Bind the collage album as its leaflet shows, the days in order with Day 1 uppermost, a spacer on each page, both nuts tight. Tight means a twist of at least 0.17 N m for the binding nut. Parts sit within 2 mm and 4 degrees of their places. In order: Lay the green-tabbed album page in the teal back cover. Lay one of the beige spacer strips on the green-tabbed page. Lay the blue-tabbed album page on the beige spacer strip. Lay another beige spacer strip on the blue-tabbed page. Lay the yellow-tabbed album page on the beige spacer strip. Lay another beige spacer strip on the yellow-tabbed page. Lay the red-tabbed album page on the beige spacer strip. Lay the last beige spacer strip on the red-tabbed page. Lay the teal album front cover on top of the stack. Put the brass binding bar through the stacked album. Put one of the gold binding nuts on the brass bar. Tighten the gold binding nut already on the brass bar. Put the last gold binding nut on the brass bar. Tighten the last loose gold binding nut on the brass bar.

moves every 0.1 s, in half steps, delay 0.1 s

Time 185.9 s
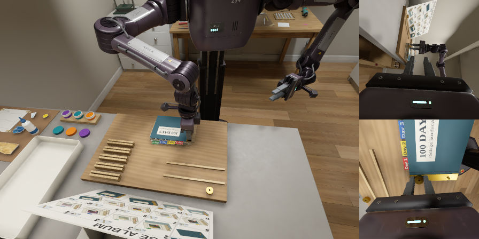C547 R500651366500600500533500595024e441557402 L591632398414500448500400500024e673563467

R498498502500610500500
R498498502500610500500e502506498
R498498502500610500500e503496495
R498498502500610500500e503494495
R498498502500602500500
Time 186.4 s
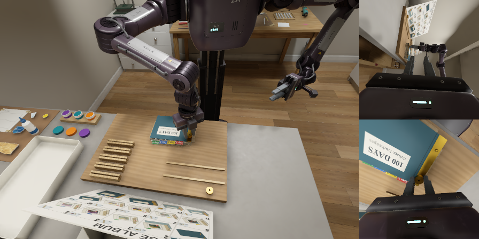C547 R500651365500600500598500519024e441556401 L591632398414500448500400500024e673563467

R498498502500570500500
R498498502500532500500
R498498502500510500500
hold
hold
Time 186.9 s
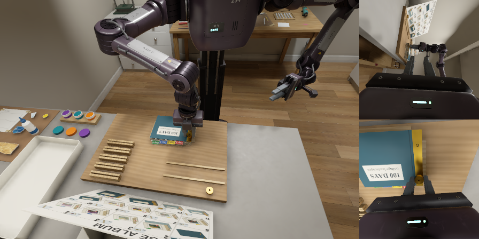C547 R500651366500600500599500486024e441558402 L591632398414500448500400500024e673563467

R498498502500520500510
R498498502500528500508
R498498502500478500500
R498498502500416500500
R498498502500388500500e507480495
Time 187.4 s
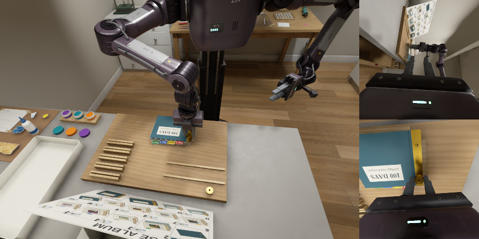C547 R500651366500600500600500504033e441558402 L591632398414500448500400500024e673563467

R498500502500384500500
R498500502500384500500
R498500502500384500500e507480495
R498498502500386500500
R498498502500384500500
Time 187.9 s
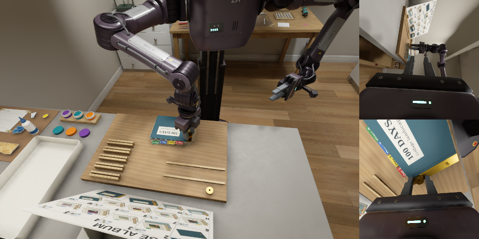C547 R500651366500600500542500591032e442552401 L591632398414500448500400500024e673563467

R500500502500384500500e509480495
R498498502500386500500
R498498502500384500500
R498498502500384500500e510476497
R498498500500384500500
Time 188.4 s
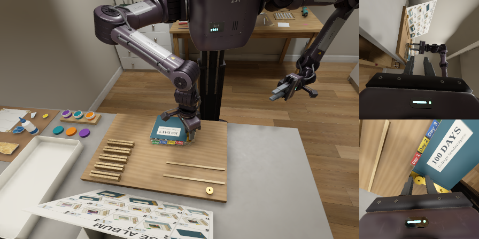C547 R500651366500600500438500578032e444547400 L591632398414500448500400500024e673563467

R498498502500384500500
R498500502500384498500e514478496
R498500502500386498500e510486497
R498498502500386500500
R498498502500384500500e502504498
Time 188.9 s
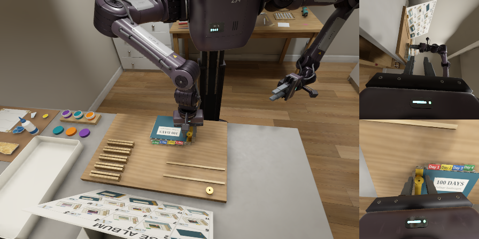C547 R500651366500600500402500480032e447542399 L591632398414500448500400500024e673563467

R498500502500384498500
R496500503500384498500e498506500
R498498500500384500500
R498500502500386500500e502504498
R500498502500384498500e498504500
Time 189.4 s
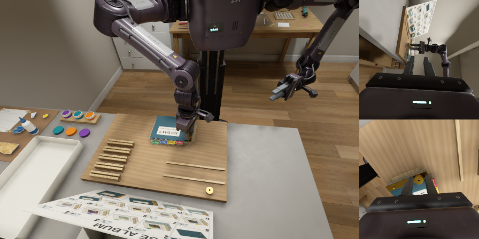C547 R500651365500600500473500404032e447542399 L591632398414500448500400500024e673563467

R498500502500384500500
R498498500500384500500e504500497
R498498502500390500500
R496500503500410500500
R498498502500430498500
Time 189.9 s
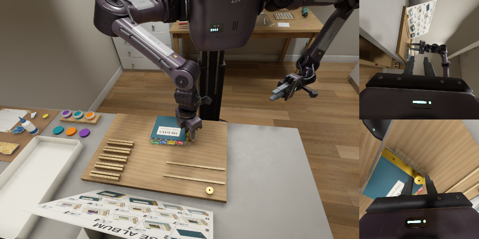C547 R500651366500600500568500427032e447541399 L591632398414500448500400500024e673563467

R500498502500442498500
R500500502500448500500e533456493
R498500502500466500500e541450492
hold
hold
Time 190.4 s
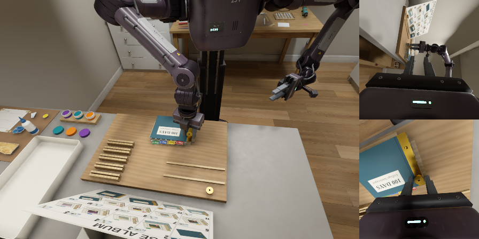C547 R500651365500600500591500458032e453533399 L591632398414500448500400500024e673563467

R496500503500500500500
hold
R498500502500500500468
R498498502500502500500
R498498502
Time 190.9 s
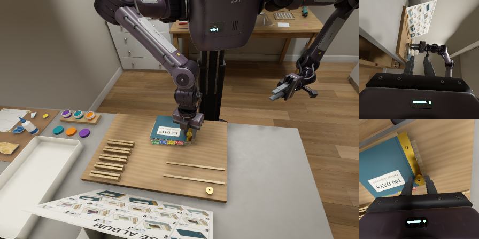C547 R500651366500600500590500457031e453533399 L591632398414500448500400500024e673563467

R498498502500508500500
R498500502500520500500
R498500502500554500500
R498500502500588500500e474540502
R500500502500606500500e470554502
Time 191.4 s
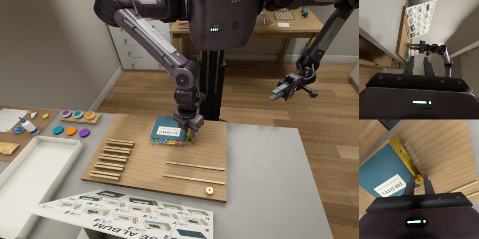C547 R500651366500600500567500425023e450537399 L591632398414500448500400500024e673563467

R498500502500610500500e472552504
R498500502500610500500
R498498502500610500500
R498498502500610500500
R500498500500610500500
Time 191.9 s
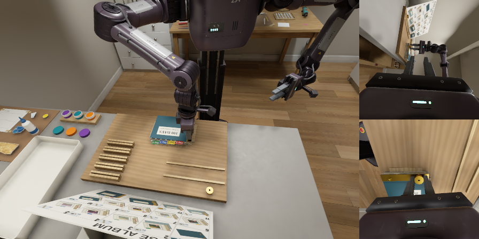C547 R500651366500600500469500405023e444547400 L591632398414500448500400500024e673563467

R500498500500610500500e496514501
R498498500500610500500
R498498500500610500500e498512500
R498498500500610500500
R498498500498610500500
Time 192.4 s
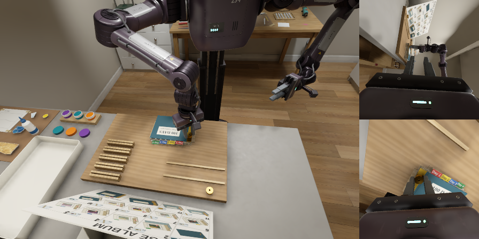C547 R500651366500600501402500479023e442552401 L591632398414500448500400500024e673563467

R498498500498610500500
R498498500500610500500e500514500 Le502502498
R498498500500610500500
R498498500500610502500
R498498500500610502500e503504495
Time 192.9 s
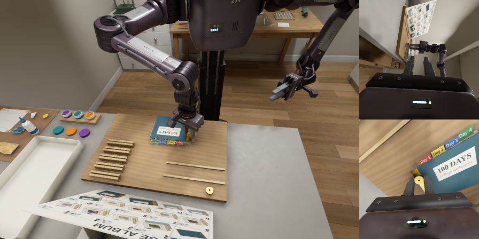C547 R500651366500600500433500574023e441557402 L591632398414500448500400500024e673563467

R498498500500610500500e503494495
R498498502500610500500
R496498503500610500500e502502498 Le500502500
R496498503500610500500
R496498503500610502500e503492495
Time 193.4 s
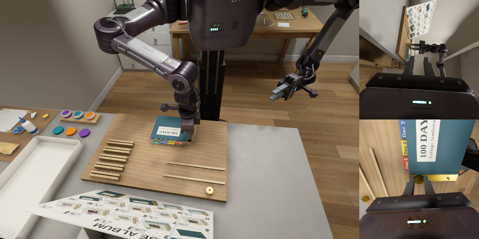C547 R500651366500600500531500595023e441557402 L591632398414500448500400500024e673563467

R498498502500610500500
R498498502500610500500e502504498
R498498502500610500500e503496495
R498498502500608500500e503496495
R498498502500604500500
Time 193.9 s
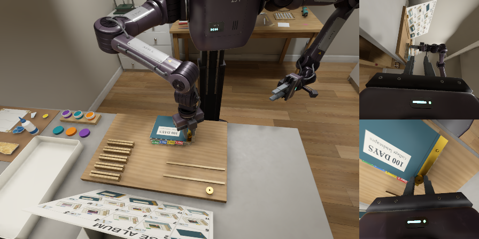C547 R500651365500600500598500521023e441556401 L591632398414500448500400500024e673563466

R498498502500574500500
R498498502500536500500
R498498502500512500500
hold
hold
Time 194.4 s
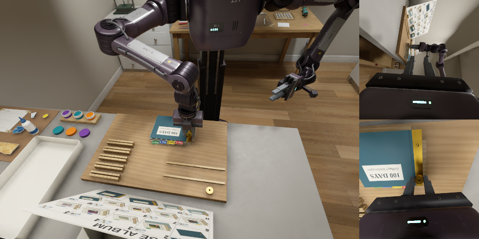C547 R500651366500600500599500486023e441558402 L591632398414500448500400500024e673563467

R498498502500520500510
R498498502500528500509
R498498502500476500500e505492495
R498498502500416500500
R498498502500390500500
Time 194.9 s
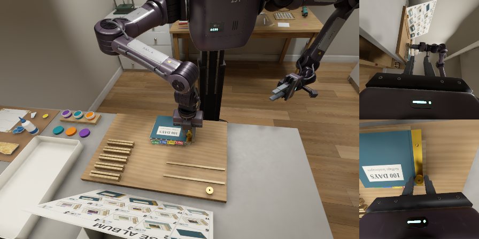C547 R500651365500600500600500505033e441557402 L591632398414500448500400500024e673563467

R498500502500386500500e505482495
R500498502500384500500
R499498504500384500500e509480495
R498498502500384498500
R498498502500384500500
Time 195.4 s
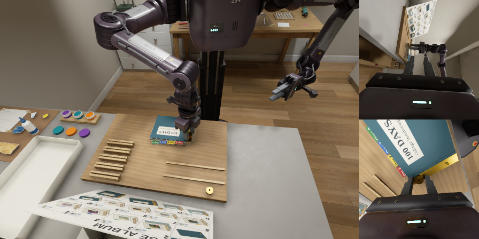C547 R500651366500600500542500591032e442552401 L591632398414500448500400500024e673563467

R498500502500384500500e509478495
R498500502500386500500
R498498502500386500500
R500498502500384500500e513478494
R498498500500384498500
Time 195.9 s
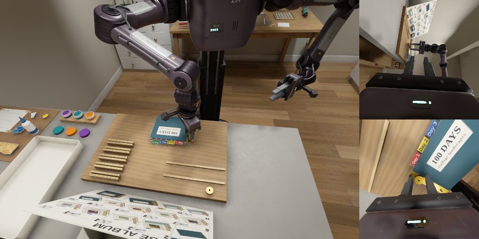C547 R500651366500600500438500578032e445546400 L591632398414500448500400500024e673563467

R498500502500386498500e514476496
R498500502500384500500
R498498502500384500500e506494497
R498498502500384498500
R496500503500386498500e498504500
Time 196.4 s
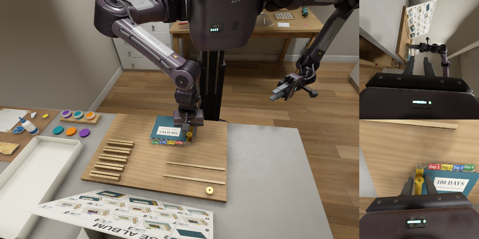C547 R500651366500600501402500480032e447542399 L591632398414500448500400500024e673563467

R498498500498386500500
R498500502498384500500e502508498
R498498502500384500500
R496500503502384500500e498500500
R498498502500384498500
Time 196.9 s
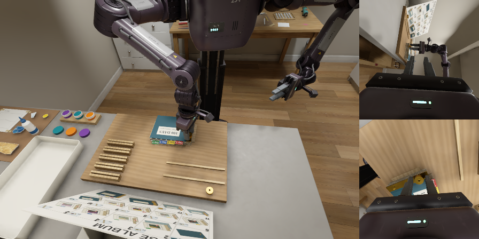C547 R500651366500600500473500404032e447542399 L591632398414500448500400500024e673563467

R498500502500386500500e502504498
R500498502500384500500
R498500502500386500500
R498498500500396500500
R498498502500406500500e520476495
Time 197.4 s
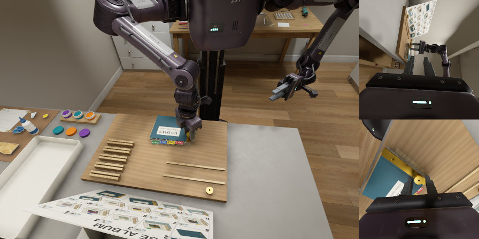C547 R500651366500600500571500429032e448540399 L591632398414500448500400500024e673563467

R498498502500428500500e530460496
R498498502500464500500
hold
hold
hold
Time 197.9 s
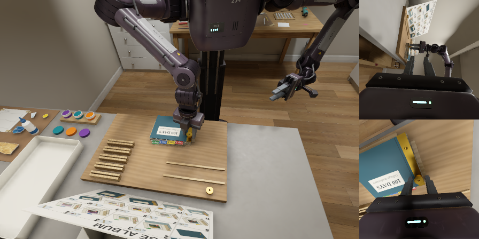C547 R500651366500600500590500456032e452534399 L591632398414500448500400500024e673563467

hold
R498500502500500500468
R498500502500502500500
R498498502500510500500
R498498502500522498500
R498498502500556498500
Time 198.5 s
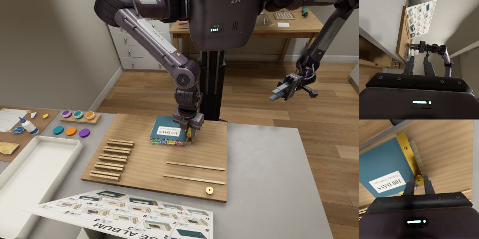C547 R500651366500600500587500451023e451535399 L591632398414500448500400500024e673563467

R498498502500590500500e480534501
R498498502500606500500
R498498500500610500500
R498498502500610500500
R498498502500610500500
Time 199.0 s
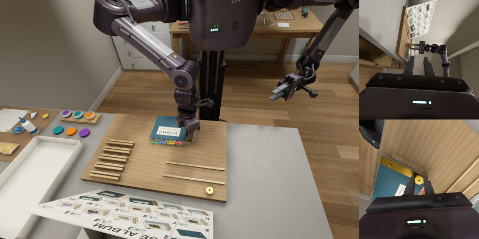C547 R500651366500600500518500402022e446543400 L591632398414500448500400500024e673563467

R498498502500610500500
R498498502500610500500
R498498502500610500500
R498498502500610500500e496516501
R498498502500610500500e504506497
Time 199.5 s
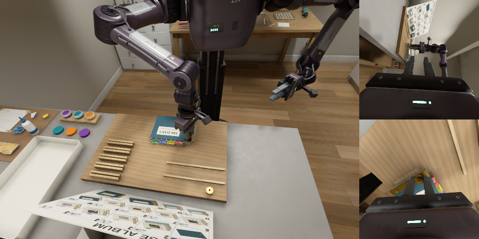C547 R500651366500600500424500435022e443549401 L591632398414500448500400500024e673563467

R498498502500610500500
R498498502500610500500
R498498502500610500500
R498498502500610500500e500514500
R500498502500610500500
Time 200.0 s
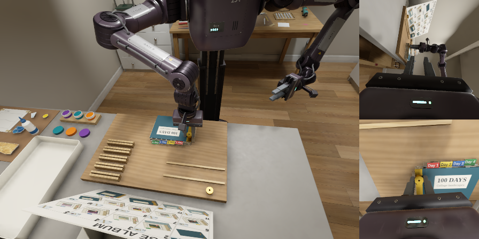C547 R500651366500600500406500533022e441553401 L591632398414500448500400500024e673563467

R500498502500610500500
R498498502500608500500
R498498502502610500500e502510498
R498498502502610500500e503502495
R498498502500610500500e507490495 Le498504500
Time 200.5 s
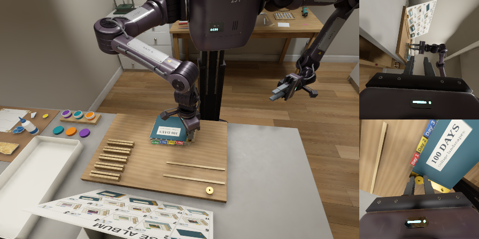C547 R500651366500600500482500598022e441557402 L591632398414500448500400500024e673563467

R498498502500610500500
R498498502500610500500e502506498
R498498502500610500500e505494495 Le502502498
R498498502500608500500
R498498502500610500500e500508498
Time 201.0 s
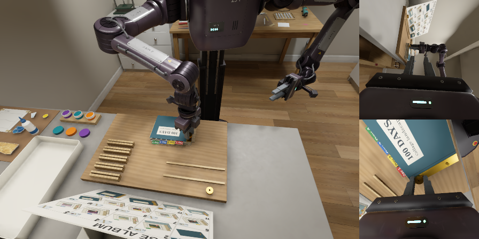C547 R500651366500600500576500566022e441556402 L591632398414500448500400500024e673563467

R498498502500610500500
R498498502500602500500
R498498502500570500500
R498498502500534500500
hold
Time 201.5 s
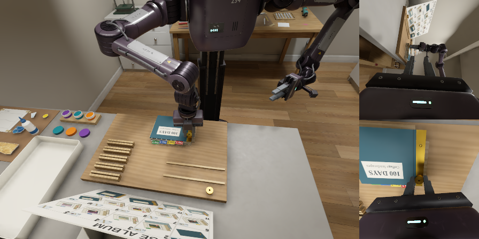C547 R500651366500600500599500488022e440560402 L591632398414500448500400500024e673563467

hold
R498498502500520500510
R498498502500528500500e504500497
R498498502500478500500
R498498502500418500500
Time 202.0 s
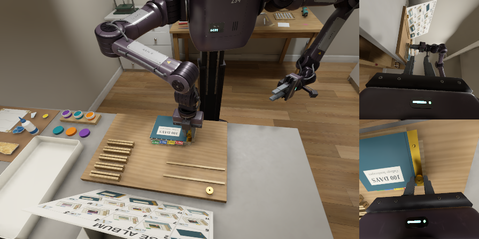C547 R500651366500600500597500477024e440559402 L591632398414500448500400500024e673563467

R498498502500390500500e507480491
R500498502500384500500
R498498502500384500500
R498498502500384500500
R498500502500384500500e507482495
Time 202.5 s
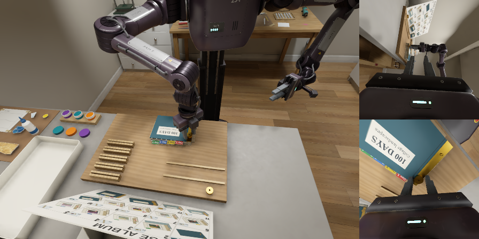C547 R500651366500600500569500572032e441555401 L591632398414500448500400500024e673563467

R498498502500386500500
R498498502500386500500e509478495
R500498502500384500500
R498498502500384500500
R498500502500386500500e513476494
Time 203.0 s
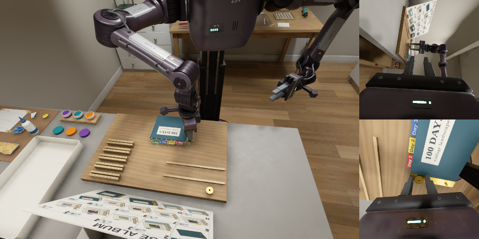C547 R500651366500600500467500594032e443550400 L591632398414500448500400500024e673563467

R498500500500386500500
R498498500500384498500
R498498502500384498500
R496498503500386500500e512476496
R498498502500386500500e508486497
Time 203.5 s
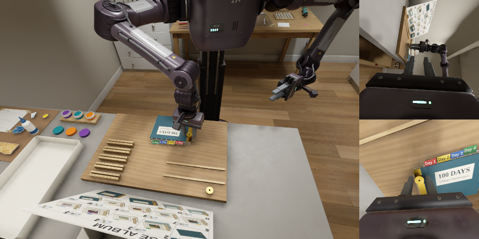C547 R500651366500600500401500514032e446543399 L591632398414500448500400500024e673563467

R500500502500386500500
R498500502500384498500e502496500
R498498502500384498500e500502500
R498498502500384500500e502504498
R498500502500384500500e502502498
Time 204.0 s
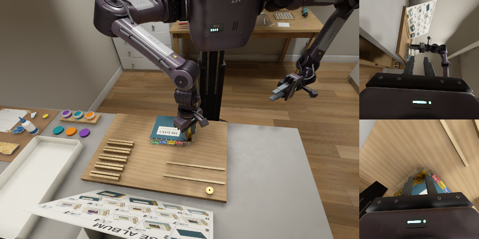C547 R500651366500600500442500418032e447542399 L591632398414500448500400500024e673563467

R498500502500386498500e498504500
R498500502500386500500e498500500
R498498502500384500500
R498498502500384500500
R498498502500386500500
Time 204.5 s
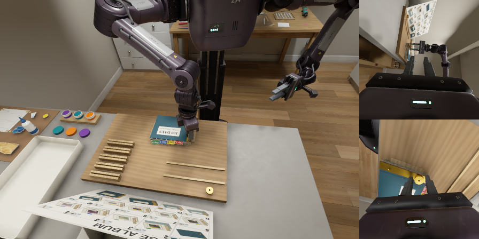C547 R500651366500600500546500411032e448540399 L591632398414500448500400500024e673563467

R498498500500394500500e522470495
R498498500500434498500
R498498502500476498500
R496500503
hold
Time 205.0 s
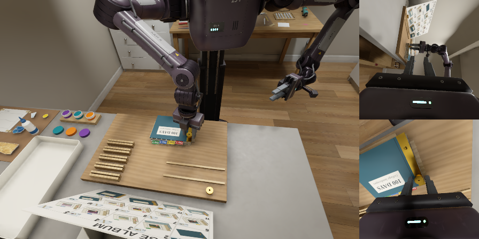C547 R500651366500600500590500456032e450536399 L591632398414500448500400500024e673563467

R498500502500502500468
hold
R500498502500502500500
R498498502500510500500
R498500502500522500500
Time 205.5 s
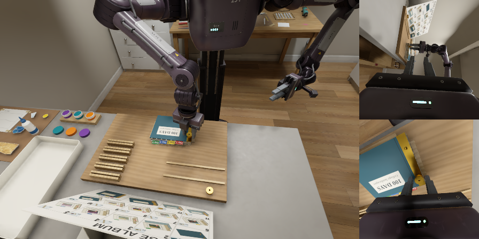C547 R500651366500600500589500454024e450537399 L591632398414500448500400500024e673563467

R498500502500558500500e498510498
R498500502500594500500
R498500502500610500500e478540503
R498500502500614500500
R498500502500612500500
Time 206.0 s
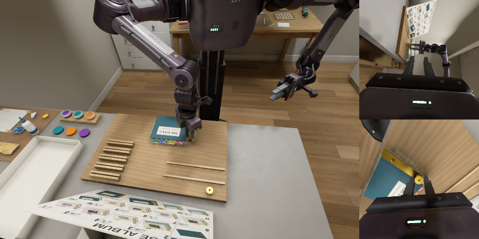C547 R500651366500600500534500406024e446543400 L591632398414500448500400500024e673563467

R498500502500612500500
R498500502500614500500
R498498502500614500500
R498498502500612500500e498512500
R498500502500614500500
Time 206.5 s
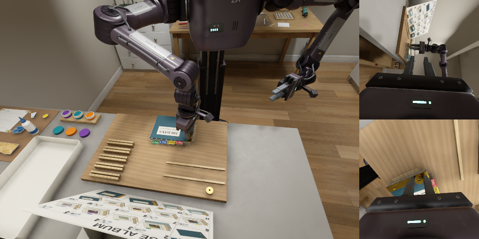C547 R500651366500600500434500425024e443549400 L591632398414500448500400500024e673563467

R498498502500614500500
R498498502500614500500e496516501
R498500502500614500500
R498498502500614500500
R500498502500614500500
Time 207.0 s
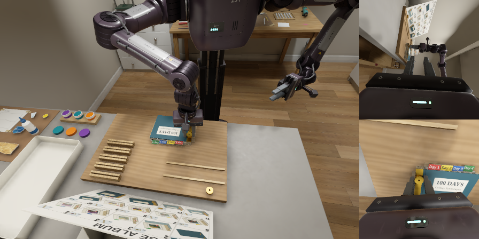C547 R500651366500600500403500522024e441554401 L591632398414500448500400500024e673563467

R500498502500614500500e500516498
R500498502500614500500
R500498502502614500500e502506498
R500498502502614500500e505490495
R500498502500614500500e505490495
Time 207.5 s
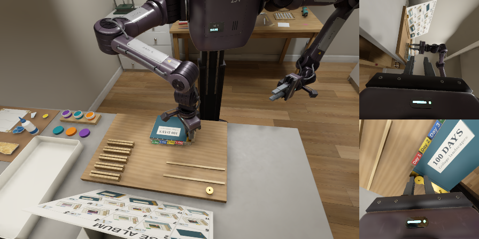C547 R500651366500600500473500596024e441556402 L591632398414500448500400500024e673563467

R500498502500614500500
R500498502500614500500e504500497 Le500504498
R500498502500616500500e503498495
R500498502500616500500
R500498502500614500500e502498498
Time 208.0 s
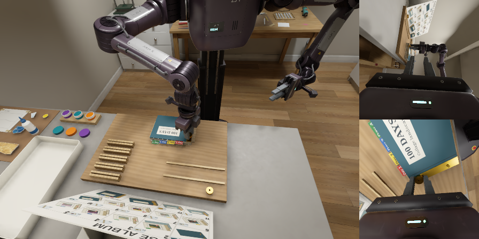C547 R500651366500600500572500570024e441557402 L591632398414500448500400500024e673563467

R500498502500610500500e503492495
R500498502500590500500
R498498502500564500500
R498500502500540498500
R498500502500524498500
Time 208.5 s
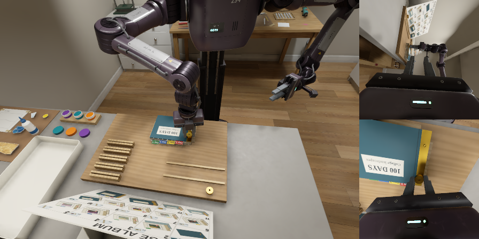C547 R500651365500600500600500497023e441557402 L591632398414500448500400500024e673563467

R499500504500514500500
R500500502500510500500
R500500502500508500500
hold
hold
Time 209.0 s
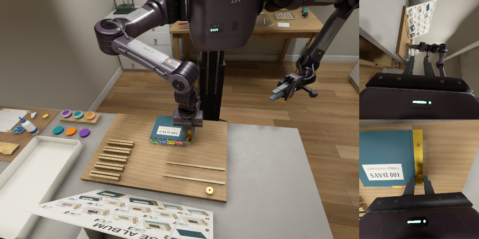C547 R500651365500600500599500486022e441558402 L591632398414500448500400500024e673563467

R498500502500514500500
R498500502500524500500
R500500502500522500500
R500498502500516498500
hold
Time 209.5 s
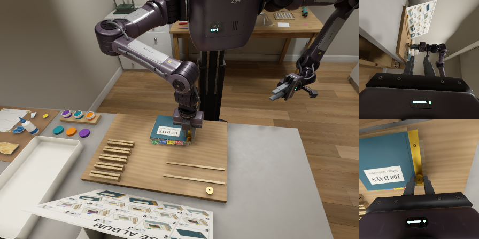C547 R500651366500600500597500475023e441559402 L591632398414500448500400500024e673563467

hold
R500498502500504500500
hold
R500498502500504500514
hold
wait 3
